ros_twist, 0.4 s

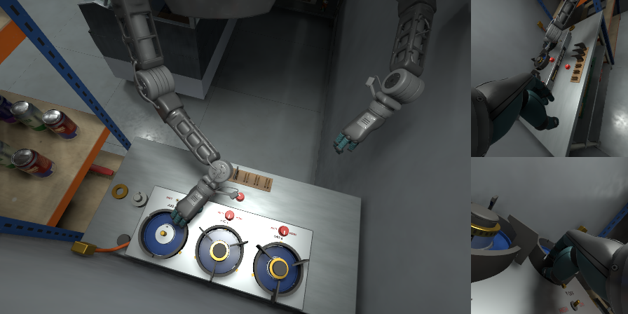R 612 -161 103, 31 -38 -87, 57 -66 49, 8, tips 17 35 123, 20 61 126, 3 55 125, -13 56 121. L 428 381 256, 14 10 -99, -49 87 2, 36, tips 15 -22 124, 24 -72 126, 7 -72 126, -10 -40 66. Base. Camera 744 -35 917, -41 7 -91, 8 100 4

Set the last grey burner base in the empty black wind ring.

right_twist: {linear: {x: 0.000, y: 0.000, z: 0.035}, angular: {x: 0.00, y: 0.00, z: 0.00}}
right_gripper: {position: 0.019}
right_thumb: {thumb_x: -0.005, thumb_y: -0.009, thumb_z: 0.003}
right_index: {index_x: 0.003, index_y: 0.004, index_z: -0.003}
right_middle: {middle_x: 0.000, middle_y: 0.016, middle_z: -0.001}
right_ring: {ring_x: 0.000, ring_y: 0.014, ring_z: 0.000}
left_twist: {linear: {x: 0.000, y: 0.000, z: 0.000}, angular: {x: 0.00, y: 0.00, z: 0.00}}
left_gripper: {position: 0.035}
left_thumb: {thumb_x: 0.000, thumb_y: 0.000, thumb_z: 0.000}
left_index: {index_x: 0.000, index_y: 0.000, index_z: 0.000}
left_middle: {middle_x: 0.000, middle_y: 0.000, middle_z: 0.000}
left_ring: {ring_x: 0.000, ring_y: 0.000, ring_z: 0.000}
cmd_vel: {linear: {x: 0.000, y: 0.000}, angular: {z: 0.000}}
